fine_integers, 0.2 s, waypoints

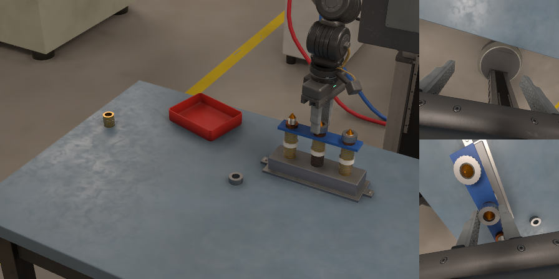R 546 -129 1002, 0 0 -100, 98 -21 0, 32. L 346 215 1117, 0 0 -100, 0 -100 0, 110. Base. Camera 1846 272 1851, -74 -39 -55, -46 89 -1
54632,-12911,100209,24457,19706,14,3215,34631,21513,111728,-31408,-17,8,11000,0,0,0

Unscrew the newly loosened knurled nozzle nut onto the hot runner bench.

54629,-12882,100164,18592,25326,10,2656,34631,21525,111720,-31409,-16,5,11000,4,0,3
